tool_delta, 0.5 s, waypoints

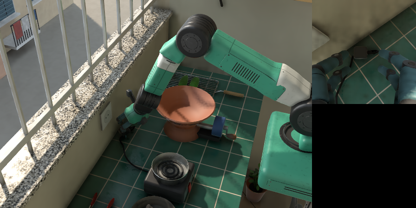R -88 976 1100, -31 85 43, 82 0 58, 57, tips 18 -37 147, 18 37 147, -18 37 147, -18 -37 147. Camera 1073, 1 62 78, 100 -2 0

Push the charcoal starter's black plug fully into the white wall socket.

R499497517499501500501t500501500i500499500m500499500r500501500
